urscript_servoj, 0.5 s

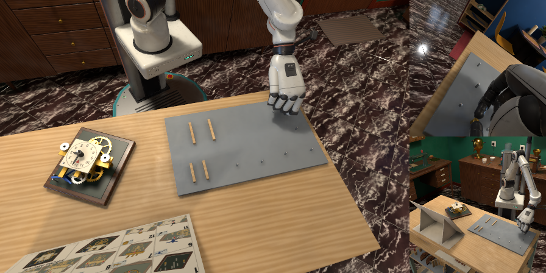R joints -31 20 110 -71 45 87, 639 219 20, 8 -3 -100, 92 -39 9, 0, tips 24 51 155, 26 79 157, 9 61 93, -14 58 83, -30 58 75. Torso joints 391. Base. Camera 870 -300 661, -38 30 -87, 55 83 5
servoj([-0.5419, 0.3472, 1.9157, -1.2402, 0.7843, 1.5173])
rq_move(255)
set_thumb([0.024, 0.051, 0.155])
set_index([0.026, 0.079, 0.157])
set_middle([0.009, 0.061, 0.093])
set_ring([-0.014, 0.058, 0.083])
set_little([-0.030, 0.058, 0.075])
set_torso([0.391])
set_base([0.000, 0.000, 0.0000])

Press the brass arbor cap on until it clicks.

servoj([-0.4900, 0.2029, 1.9498, -1.1404, 0.8149, 1.3286])
set_thumb([0.025, 0.058, 0.153])
set_index([0.027, 0.074, 0.154])
set_middle([0.009, 0.063, 0.090])
set_ring([-0.014, 0.060, 0.080])
set_little([-0.030, 0.059, 0.072])
